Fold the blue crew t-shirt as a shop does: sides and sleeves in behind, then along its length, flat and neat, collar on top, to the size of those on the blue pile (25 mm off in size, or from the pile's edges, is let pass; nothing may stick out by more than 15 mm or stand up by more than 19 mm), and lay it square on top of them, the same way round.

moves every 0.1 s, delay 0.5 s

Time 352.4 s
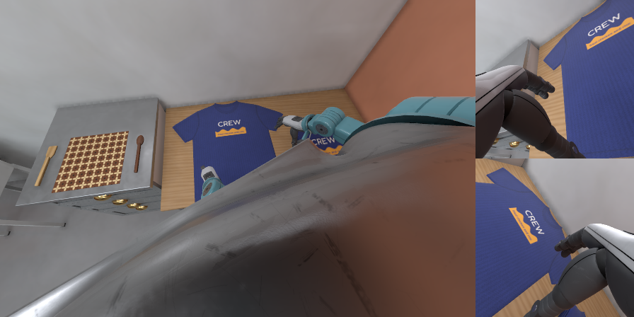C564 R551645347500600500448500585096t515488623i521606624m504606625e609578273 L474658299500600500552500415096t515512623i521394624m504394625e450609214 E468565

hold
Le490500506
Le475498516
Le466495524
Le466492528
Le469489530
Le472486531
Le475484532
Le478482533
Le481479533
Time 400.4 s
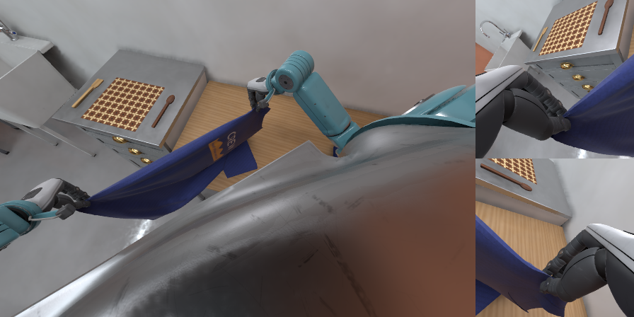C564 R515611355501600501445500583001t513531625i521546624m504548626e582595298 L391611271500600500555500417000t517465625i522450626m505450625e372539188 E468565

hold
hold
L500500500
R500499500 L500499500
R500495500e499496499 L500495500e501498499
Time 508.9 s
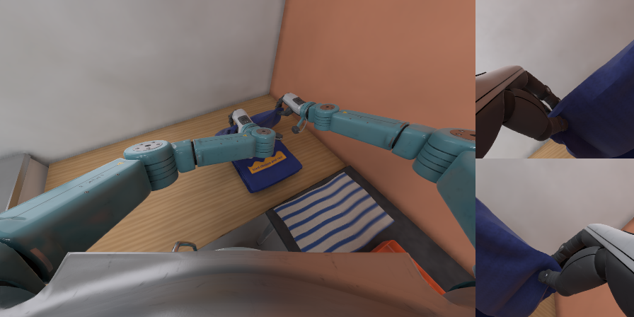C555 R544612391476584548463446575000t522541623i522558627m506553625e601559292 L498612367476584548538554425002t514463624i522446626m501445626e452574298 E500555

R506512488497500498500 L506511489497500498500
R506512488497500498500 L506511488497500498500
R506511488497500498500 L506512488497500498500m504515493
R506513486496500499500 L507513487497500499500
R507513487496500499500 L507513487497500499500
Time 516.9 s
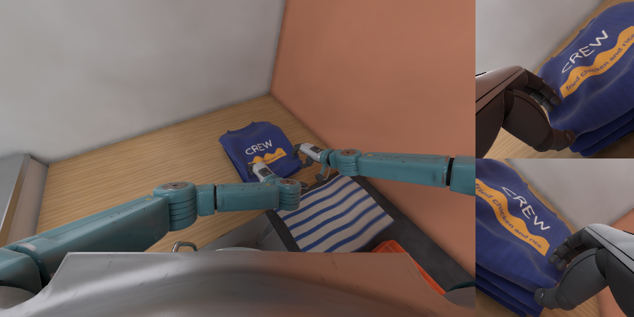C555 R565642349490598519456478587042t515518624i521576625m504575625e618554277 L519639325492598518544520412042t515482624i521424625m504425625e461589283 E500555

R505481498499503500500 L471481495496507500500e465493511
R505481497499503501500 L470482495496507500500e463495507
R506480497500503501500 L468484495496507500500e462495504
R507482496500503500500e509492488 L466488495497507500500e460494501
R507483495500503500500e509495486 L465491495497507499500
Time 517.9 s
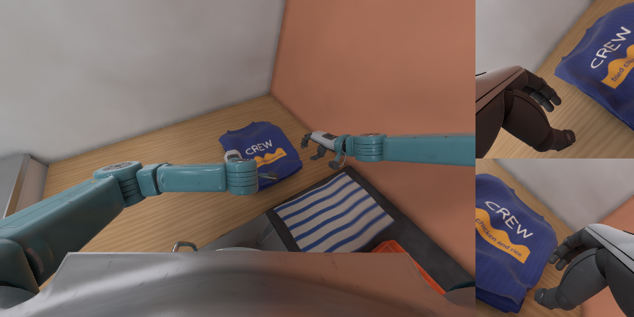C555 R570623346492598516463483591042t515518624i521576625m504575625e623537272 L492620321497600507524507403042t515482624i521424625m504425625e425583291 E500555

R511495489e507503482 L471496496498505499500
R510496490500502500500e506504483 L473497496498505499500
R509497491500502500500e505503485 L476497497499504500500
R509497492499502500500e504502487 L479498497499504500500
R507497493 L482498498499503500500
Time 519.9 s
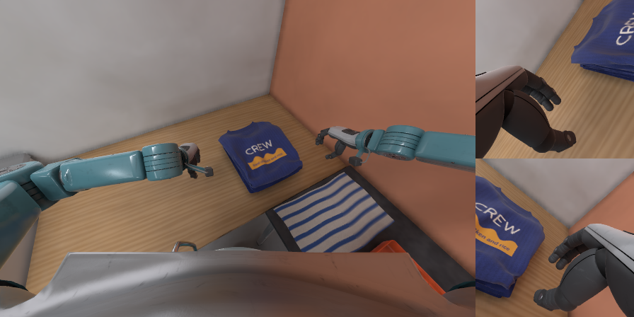C555 R576613343493599514469485594046t515517624i521577625m504577625e627537264 L464613324500600501510501400046t515483624i521423625m504423625e396573285 E500555

R480489533499497499500e476494528 L518489530502492500500e529493517
R480489533499497499500e477501525 L519489530502492500500e531493515
R481490533499497499500 L519490530502493501500e531492514
R482491532499498499500 L518491529502493501500e530491512
R482491530499498499500 L517490527502494500500
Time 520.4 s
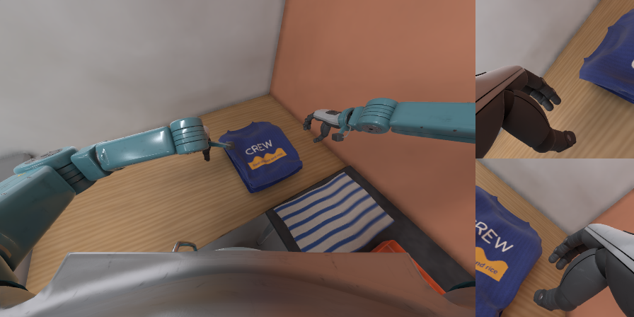C555 R567608360494599512464487592046t515517624i521577625m504577625e617531281 L474608338499600503522503402046t515484624i521423625m504423625e411571295 E500555

R483491528500498499500 L516490525502494500500
R485492526500498499500 L515492522502494500500
R487492524500498500500 L513493521502495500500
R488494520500498500500 L511494518501496500500
R490495516500498499500 L509495515501497500500
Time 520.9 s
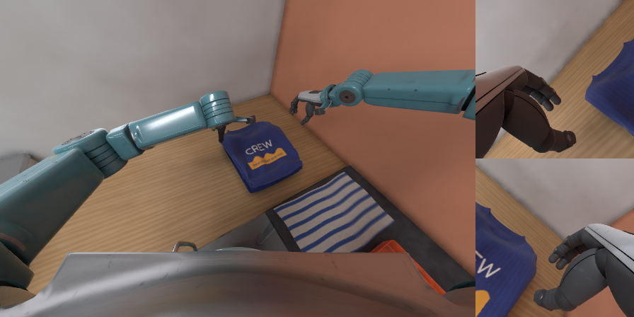C555 R557603377495599509460490591046t515517624i521577625m504577625e603532294 L483603354497600505535506407046t515484624i521423625m504423625e427566302 E500555

R494497510 L505497508501498500500
R498499504500500500500 L502499503
hold
hold
hold
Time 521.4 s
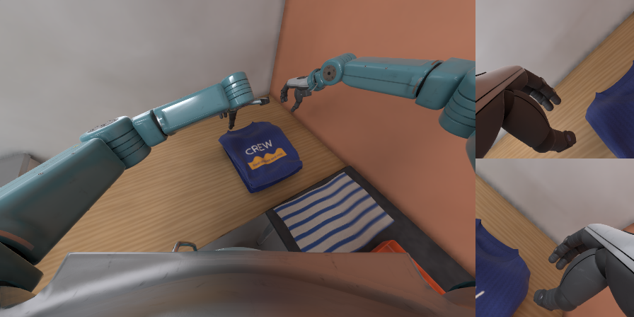C555 R549599389495600508456491589046t515517624i521577625m504577625e591536302 L490599365496600507543508410046t515484624i521423625m504423625e440562305 E500555

R500504500e502508500 L499504500e500507499
R500510500e504521499 L500510500e503520498
R500518500e506532499 L500517500e505531497
R501522500e506537500 L500522500e505536497
R500527500e505539500 L500527500e505537496
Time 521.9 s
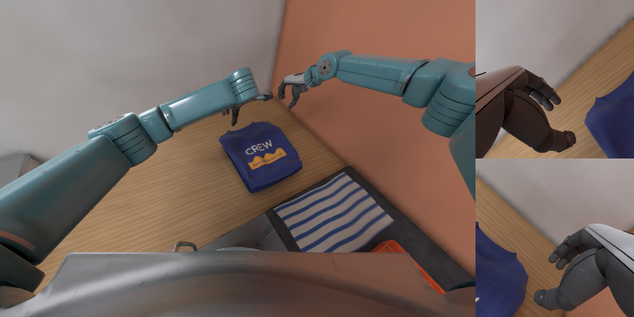C555 R548599391496600507455491589046t515517624i521577625m504577625e589536302 L492599367496600508545509411046t515484624i521423625m504423625e441562305 E500555

R500526500e503536501 L500526500e505535497
R500523500e503532501 L500523500e504531498
R500519500e503528501 L500520500e503528500
R500518500e503526502 L500518500e503526501
R500519500e503527502 L500519500e504527500
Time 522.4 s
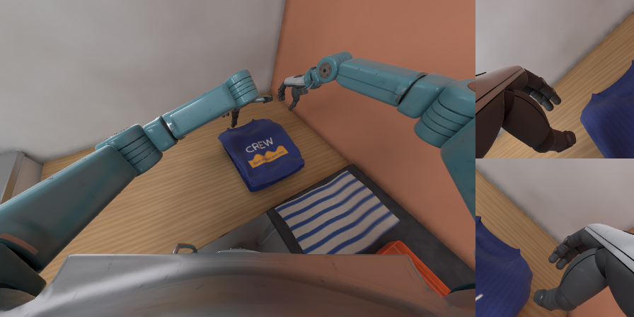C555 R548601389496600507455492589046t515517624i521577625m504577625e592545300 L491600365496600507545508411046t515484624i521423625m504423625e443569301 E500555

R500520500e503527502 L500520500499500500500e504527500
R500519500499500500500e503526502 L501519500e503526501
R500519501e503527502 L501519500e503527501
R500521500e503529502 L500521500e504530500
R500522500e504531501 L499522500e504531499
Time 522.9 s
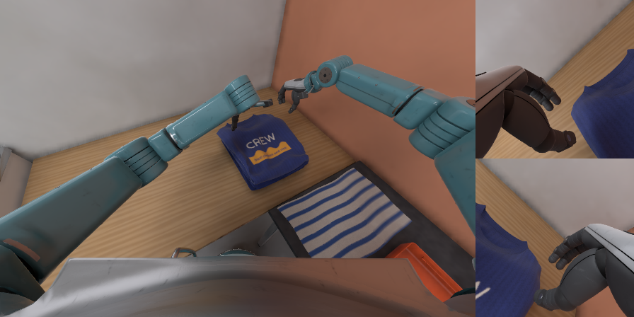C555 R548601387496600508455491589046t515517624i521577625m504577625e594550298 L491601362496600507545508411046t515484624i521423625m504423625e444574298 E500555

R500520500e504530501 L500520500e504530500
R500519500e504531501 L500520500e506531499
R500519499e503532501 L500518500e507531498
R500515500e503531501 L500514500501500500500e508529499
R500508500501500500500e502524501 L501508500e508523498
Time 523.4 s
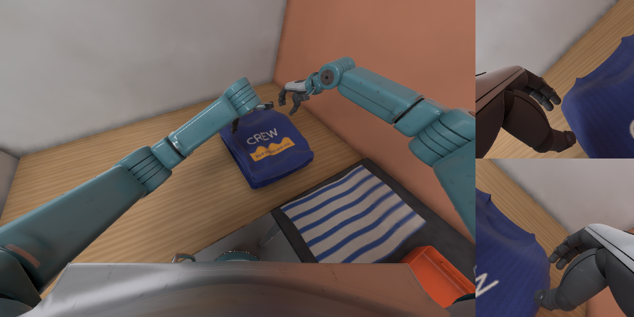C555 R548601383496600507455492589046t515517624i521577625m504577625e596554295 L491601359496600507545508411046t515484624i521423625m504423625e446578294 E500555

R500502500e500514500 L500503499e508513497
Re499505499
R499500499
hold
hold
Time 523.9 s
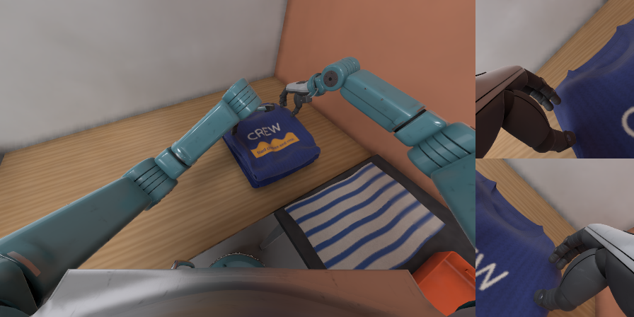C555 R548599379496600507455492589046t515517624i521577625m504577625e597558291 L491598354497600507544508411046t515484624i521423625m504423625e450582289 E500555

R498501504 L499501504
R495501508 L497501508e496494505
R493501511499500499500 L495501511499500500500e494492507
R492501513 L494501512e493491508
R492501515499500499500 L494502513499500499500e492490509
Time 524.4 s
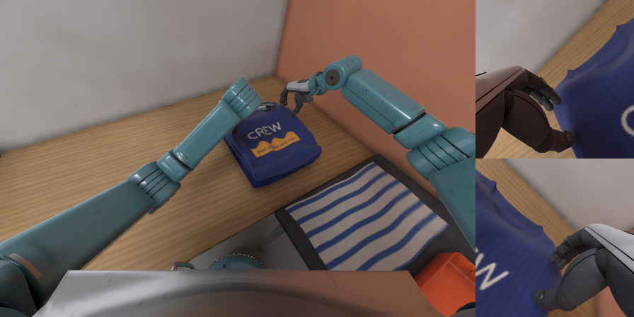C555 R548598379496600508455491589046t515517624i521577625m504577625e597559291 L491598354496600508544508411046t515484624i521423625m504423625e451583289 E500555

R491501516 L494502515499500499500e491487510
R490502517499500499500 L493502516498500499500e492486510
R490502518499500499500 L492503516e492487509
R491506517498500499500 L493506514498500499500e495491506
R493509514498500499500 L494510512498499498500e498496503
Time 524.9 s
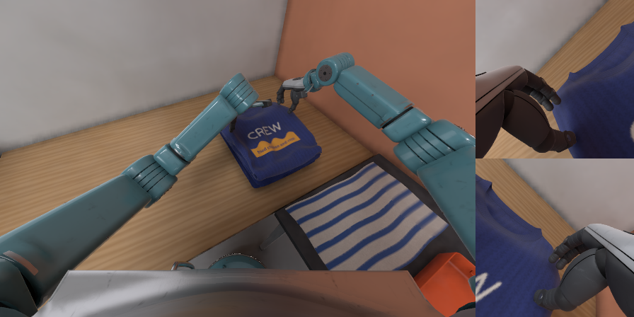C555 R545598385497600506455493589046t515517624i521577625m504577625e589558296 L489599360497600506544507411046t515484624i521423625m504423625e448579292 E500555

R495512510498500499500 L496512507498500498500
R497512506 L498512504
R499512503 L499511501500500500500
R500511501 L500510500
R500507500
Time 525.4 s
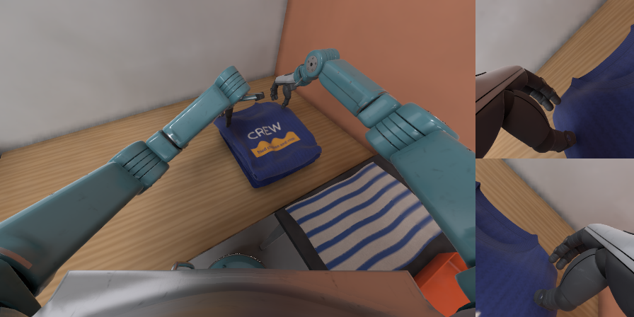C555 R540601393498600503455497589046t515517624i521577625m504577625e574554302 L486601367498600502545503411046t515484624i521423625m504423625e445574296 E500555

L500502500
hold
hold
hold
R500502500 L500501500
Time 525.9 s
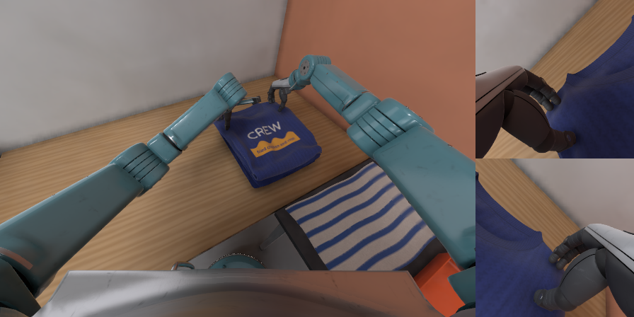C555 R539606395499600502455498589046t515517624i521577625m504577625e568554303 L485606368499600502545502411046t515484624i521423625m504423625e445575295 E500555

R500503500 L500503500
R500504500 L500504500
R500504500t500499501 L500504500
R500504500 L500504500
R500504500 L500504500
R500505500 L500505500t500500501
R500500500 L500500500
hold
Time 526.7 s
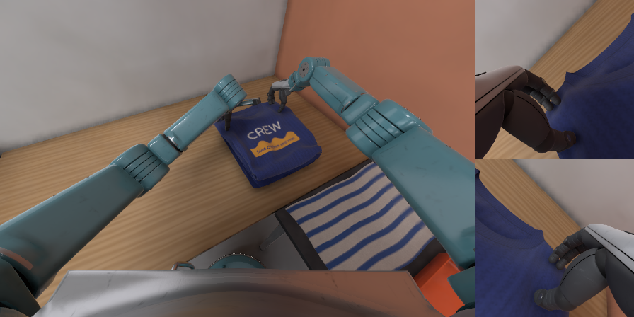C555 R540607395499600502455498589046t515516624i521577625m504577625e568554303 L485607368499600502545502411046t515484624i521423625m504423625e445576295 E500555

Rt501500500 Lt499501500
hold
Rt501500499 Lt500502500
hold
hold
